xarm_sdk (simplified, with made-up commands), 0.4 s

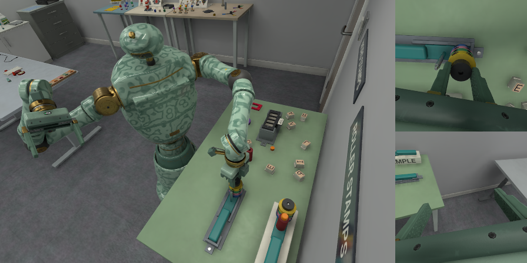R 377 -403 386, 87 3 -49, 25 -88 40, 110. L 618 62 108, 1 0 -100, -35 94 0, 34. Base. Camera 962 -195 805, -66 27 -70, 48 87 -12
right.set_servo_cartesian([377.1, -402.7, 385.6, 140.7, -50.4, 48.4])
right.set_gripper_position(850)
left.set_servo_cartesian([617.7, 62.5, 108.2, -179.8, 0.8, -159.2])
left.set_gripper_position(264)
base.move(0.0, 0.0, 0.0)

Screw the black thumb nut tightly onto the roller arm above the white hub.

right.set_servo_cartesian([376.9, -402.8, 385.6, 140.7, -50.4, 48.4])
left.set_servo_cartesian([617.9, 62.9, 109.2, -179.8, 0.9, -180.1])
left.set_gripper_position(380)
